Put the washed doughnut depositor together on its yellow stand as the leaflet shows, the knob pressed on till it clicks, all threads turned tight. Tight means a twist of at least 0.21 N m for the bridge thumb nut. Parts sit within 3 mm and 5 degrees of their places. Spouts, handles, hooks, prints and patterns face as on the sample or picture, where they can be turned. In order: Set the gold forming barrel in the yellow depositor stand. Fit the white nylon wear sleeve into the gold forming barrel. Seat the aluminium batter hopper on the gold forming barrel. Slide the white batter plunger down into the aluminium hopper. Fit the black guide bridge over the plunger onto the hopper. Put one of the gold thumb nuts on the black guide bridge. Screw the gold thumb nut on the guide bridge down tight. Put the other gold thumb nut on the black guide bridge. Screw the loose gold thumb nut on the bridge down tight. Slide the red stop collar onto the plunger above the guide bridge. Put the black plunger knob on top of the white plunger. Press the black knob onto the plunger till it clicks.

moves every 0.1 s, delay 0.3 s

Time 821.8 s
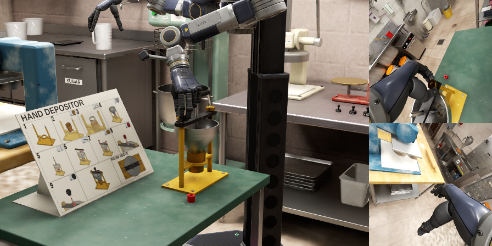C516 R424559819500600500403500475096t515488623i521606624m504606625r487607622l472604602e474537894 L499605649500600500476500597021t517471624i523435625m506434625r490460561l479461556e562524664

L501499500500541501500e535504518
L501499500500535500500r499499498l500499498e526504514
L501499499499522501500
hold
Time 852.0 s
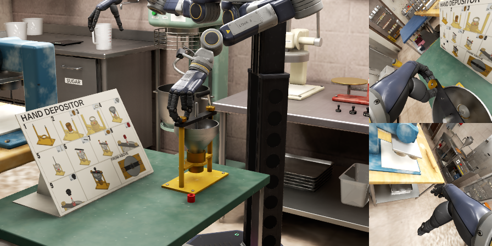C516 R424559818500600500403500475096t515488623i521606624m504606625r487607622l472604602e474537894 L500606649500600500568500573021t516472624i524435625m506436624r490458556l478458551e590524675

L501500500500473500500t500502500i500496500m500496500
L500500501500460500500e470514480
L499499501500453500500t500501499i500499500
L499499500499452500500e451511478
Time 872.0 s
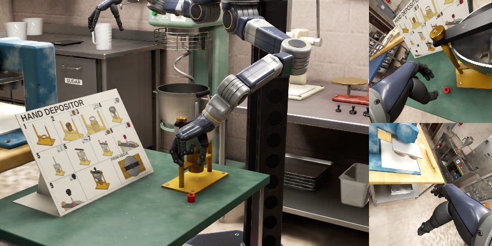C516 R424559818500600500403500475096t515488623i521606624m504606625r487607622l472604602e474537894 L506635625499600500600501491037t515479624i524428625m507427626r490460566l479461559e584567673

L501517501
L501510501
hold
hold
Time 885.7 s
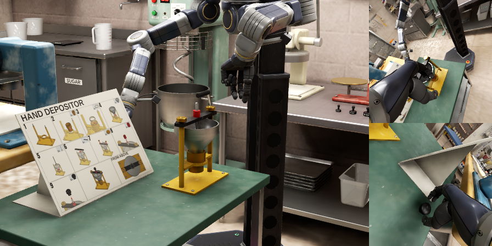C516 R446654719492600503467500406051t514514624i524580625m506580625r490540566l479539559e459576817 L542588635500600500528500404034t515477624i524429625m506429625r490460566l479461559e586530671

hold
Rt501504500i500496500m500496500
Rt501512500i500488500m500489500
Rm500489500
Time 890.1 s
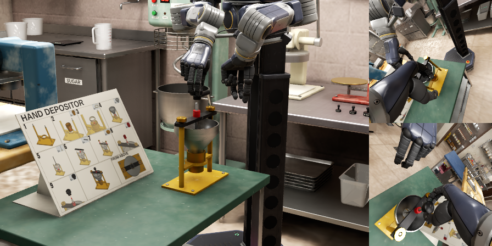C516 R511590666491600504466501406030t515525624i524569625m506570625r490543556l478542551e501543765 L542588635500600500528500404034t515477624i524429625m506429625r490460566l479461559e586530671

hold
hold
R500499503
hold
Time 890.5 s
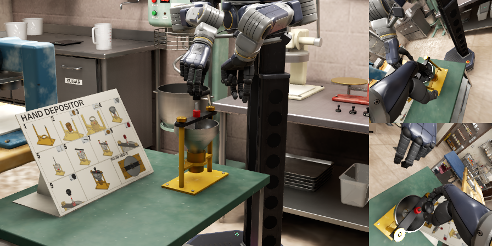C516 R511590666491600504466500406030t515525624i524569625m506570625r490543556l478542551e501543765 L542588635500600500528500404034t515477624i524429625m506429625r490460566l479461559e586530671

hold
hold
R502502502
R502505503
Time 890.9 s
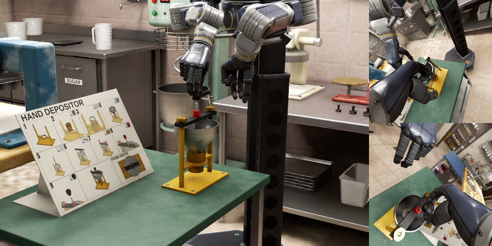C516 R511590666491600504466500406030t515525624i524569625m506570625r490543556l478542551e500543766 L542588635500600500528500404034t515477624i524429625m506429625r490460566l479461559e586530671

R501506503
R500505502
R501505502
R502505502
R501505502
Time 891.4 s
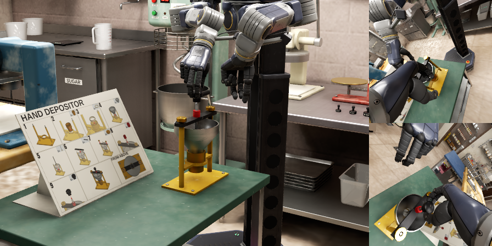C516 R511592667491600504466500406030t515525624i524569625m506570625r490543556l478542551e500545766 L542588635500600500528500404034t515477624i524429625m506429625r490460566l479461559e586530671

R501505502
hold
hold
hold
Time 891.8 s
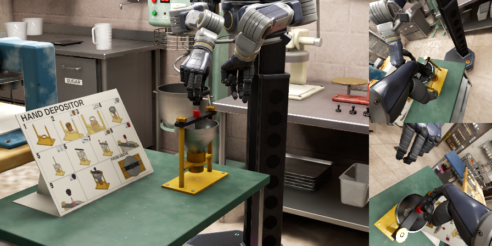C516 R511595667491600504466500406030t515525624i524569625m506570625r490543556l478542551e500546766 L542588635500600500528500404034t515477624i524429625m506429625r490460566l479461559e586530671

Rt501505499i500497500m500497499
Rt500499500i500499500m500499500
Rt500498500i500501500m500501500
Rt500497500i500503500m500503500
Rt500497500i500504500m500504500
Rt500494500i500506500m500506500r500499502l500499501
Rr500497503l501498505
Rr500499505l500499503
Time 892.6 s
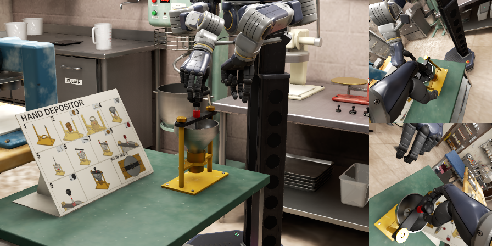C516 R511595667491600504466500406034t515522624i524571625m506571625r490543556l478542551e500546766 L542588635500600500528500404034t515477624i524429625m506429625r490460566l479461559e586530671

Rr500499503l501499505
Rl501499504
R500496502499500499500r500499505
R500491502498500496500l500500502
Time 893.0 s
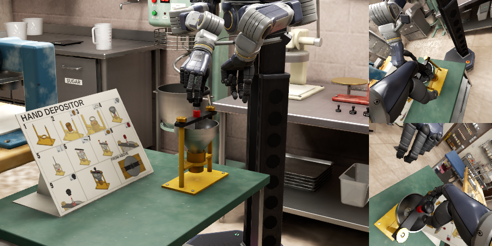C516 R511595667491600504466500406045t515517624i524577625m506577625r490541560l478540555e500546766 L542588635500600500528500404034t515477624i524429625m506429625r490460566l479461559e586530671

R500487502498500494500t500509500i500491500m500492500r500500504l500500502
R499485502498500494500t500512500i500488500m500488500
R500488502498500496500t500511500i500488500m500488500
Rt500510500i500494500m500489500e499494500
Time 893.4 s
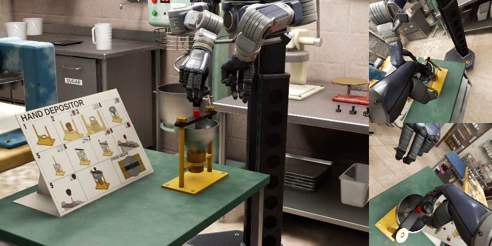C516 R511593667495600502466500406045t515517624i524577625m506577625r490540565l479539559e497546766 L542588635500600500528500404034t515477624i524429625m506429625r490460566l479461559e586530671

R501500502t500503500i500494500m500495500
R500504502t500503500i500495500m500496500
R501507502t500499500i499499500m500499500
R501507502t501511497i499495498m500494498r500500499l500500499
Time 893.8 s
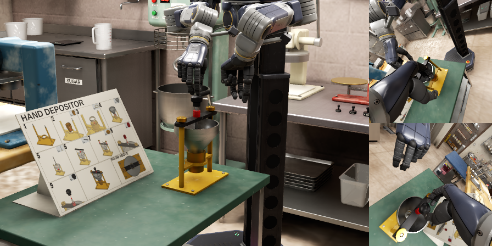C516 R511590667500600500466500406019t515529624i524564626m506563625r490540566l479539560e496544767 L541588635500600500528500404034t515477624i524429625m506429625r490460566l479461559e586530671

R501510503t502523492i498489496m499489496r500500497l500500497
R501512503t503532486i498485494m499485494l501500497
R500515503t503524490i498487495m500492496r500500497
R500519502t503516494i498489496m501500500r500500497l501501498
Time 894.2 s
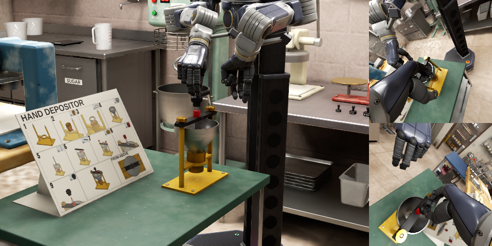C516 R511591666500600499466499406011t516533624i523560625m506559624r490540566l479539560e495545767 L542588635500600500528500404034t515477624i524429625m506429625r490460566l479461559e586530671

R499520503t498485506i500503502m501511505r500500502l500500502
R499521506t497481507m501512506r500500502l500500502
R499522506t497478508i499502501m500514507
Rt496474508i499499500m500515508r500500502l500500502
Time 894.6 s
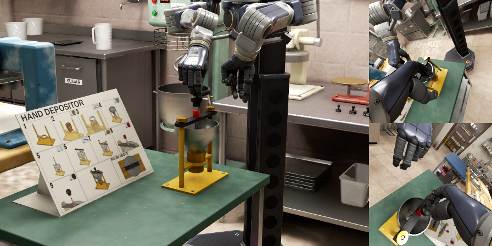C516 R511592665500600498467498406000t518551618i524557624m506549620r490540562l479540556e496546767 L542588635500600500528500404034t515477624i524429625m506429625r490460566l479461559e586530671

Rt495470508m500516508
Rt495467509m501517509
Rt495463508i500499499m501519509
Rt494461508m502521509
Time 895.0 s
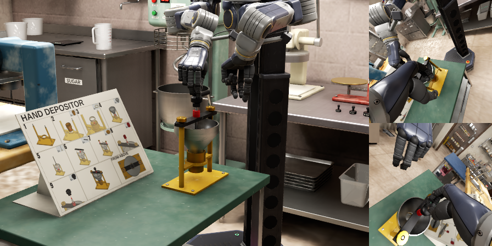C516 R511592666500600497467497406000t518551618i524560626m506552620r490540564l479540559e496546767 L542587636500600500528500404034t515477624i524429625m506429625r490460566l479461559e586530671

Rt494460508m502522510
Rt494463506m502520508
Rm501510504
R498522506t495465504m499491496
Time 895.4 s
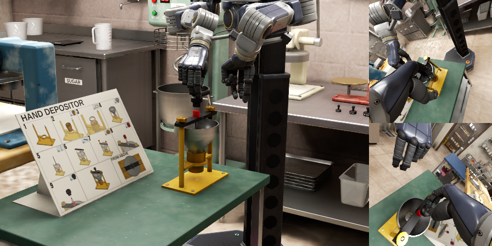C516 R511592665500600496467497406000t517544620i524559625m506556623r490540566l479539560e496546767 L542588635500600500528500404034t515477624i524429625m506429625r490460566l479461559e586530671

R498516507t495464504m499487495
R499511506m499489496
R500505507t495458502i500505500m500500498
R500501507t496455497i500514500m500512499
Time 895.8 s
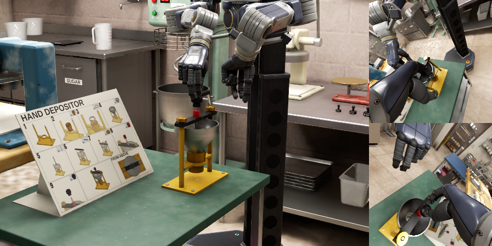C516 R512591665500600497467498406009t516540622i524559625m507570629r490540566l479539560e496545767 L542588635500600500528500404034t515477624i524429625m506429625r490460566l479461559e586530671

R500493505t502497498i500517500m500518500
R501492503t503515499m500513500
Rt503520500m500505500
R501502501
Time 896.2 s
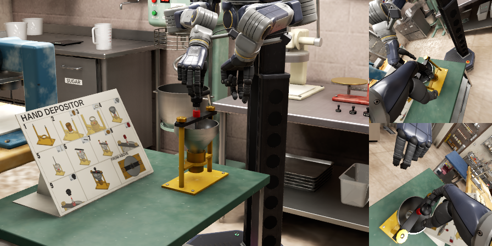C516 R511591666500600500466500406058t512496624i524568625m507569625r490540566l479539560e495545767 L541588635500600500528500404034t515477624i524429625m506429625r490460566l479461559e586530671

R501507501m500499500
R501509501
R500510501
R500509502
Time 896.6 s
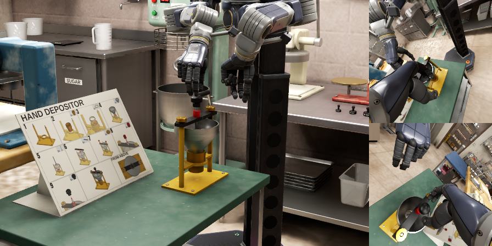C516 R511590667500600500466500406047t515515624i524577625m506578625r490540566l479539560e495545767 L542587635500600500528500404034t515477624i524429625m506429625r490460566l479461559e586530671

R501507502
R501504502
hold
hold
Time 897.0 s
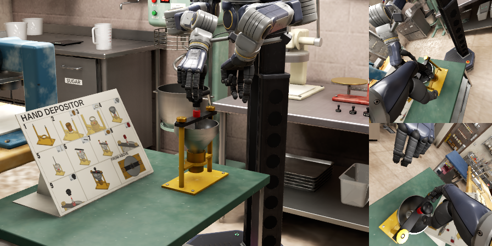C516 R511594666500600500466500406046t515516624i524577625m506577625r490540566l479539560e496547767 L542588635500600500528500404034t515477624i524429625m506429625r490460566l479461559e586530671

Rt500502500i500497500m500497500
Rt500511500i500489500m500489500
Rt500503500i500499500m500499500l500500499
Ri500499500m500499500
